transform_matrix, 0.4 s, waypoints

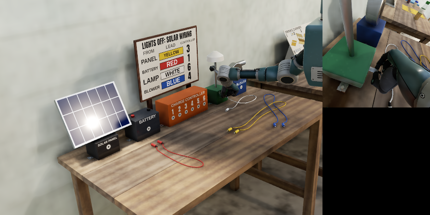R 629 -411 36, 33 -7 -94, -31 -95 -4, 0, tips 18 35 106, 19 56 109, 6 45 63, -10 43 56, -22 42 51. Base. Camera -141 1358 770, 53 -76 -37, -84 -54 -8
matrix: 0.893 -0.306 0.329 0.629 -0.300 -0.951 -0.071 -0.411 0.334 -0.035 -0.942 0.036; gripper: 0.000; thumb: 0.018 0.035 0.106; index: 0.019 0.056 0.109; middle: 0.006 0.045 0.063; ring: -0.010 0.043 0.056; little: -0.022 0.042 0.051
base: 0.000 0.000 0.000

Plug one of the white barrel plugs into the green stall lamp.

matrix: 0.894 -0.307 0.327 0.628 -0.301 -0.951 -0.072 -0.410 0.333 -0.034 -0.942 0.037; thumb: 0.020 0.045 0.101; index: 0.021 0.046 0.102; ring: -0.011 0.043 0.056; little: -0.021 0.041 0.051
